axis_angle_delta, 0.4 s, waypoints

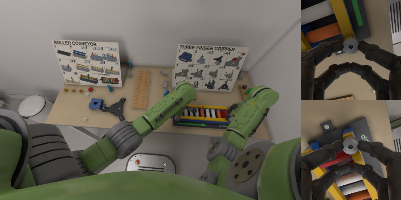R 397 -440 76, 0 0 -100, -94 35 1, 17, tips 19 -17 146, 18 17 146, -18 5 142, -18 -5 142. L 395 -119 76, 0 0 -100, -94 33 0, 17, tips 18 16 146, 18 -17 146, -18 -5 142, -18 5 142. Base. Camera 97 3 795, 47 4 -88, 8 -100 0

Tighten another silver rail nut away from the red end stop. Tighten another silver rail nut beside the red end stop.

right position: 1.1 -1.2 0.1; rotation: 0.00 0.00 -1.00 52.1; gripper: 0.2; thumb: -0.1 2.6 -1.3; index: 0.0 -3.7 -2.1; middle: 0.0 -2.4 -1.5; ring: 0.0 2.4 -1.5
left position: 1.1 -1.2 0.0; rotation: 0.00 0.00 -1.00 52.8; gripper: 0.2; thumb: 0.0 -2.7 -1.5; index: 0.0 3.7 -2.1; middle: 0.0 2.5 -1.6; ring: 0.0 -2.6 -1.7
base: 0.0 0.0 0.0
